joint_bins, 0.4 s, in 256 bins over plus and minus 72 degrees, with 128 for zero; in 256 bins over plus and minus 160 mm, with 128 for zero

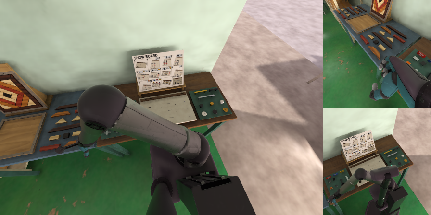R joints -69 47 5 98 30 1 20, 193 571 1052, -45 28 -84, 80 54 -25, 29, tips 16 16 107, 16 77 107, 6 43 75, -10 40 66, -21 39 59. Torso joints 884. Base. Head -12 60. Camera 6 144 1752, 49 -10 -87, -20 -98 0

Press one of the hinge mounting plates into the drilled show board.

145 140 147 126 185 92 77 75 128 128 128 128 128 128 128 128 128 128 128 128 128 128 128 128 128 128 128 128 128
